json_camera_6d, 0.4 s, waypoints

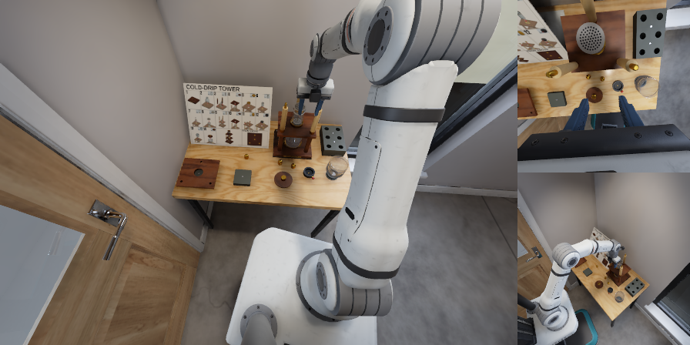R 185 -227 740, 0 51 86, 100 6 -4, 50. Camera 844, 0 -52 -85
{"arm": {"position": [0.185, -0.227, 0.740], "rotation": [0.078, -0.855, 0.512, 0.997, 0.065, -0.044], "gripper": 0.050}}

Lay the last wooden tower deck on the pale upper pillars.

{"arm": {"position": [0.059, -0.168, 0.777], "rotation": [0.079, -0.852, 0.518, 0.997, 0.068, -0.041], "gripper": 0.082}}
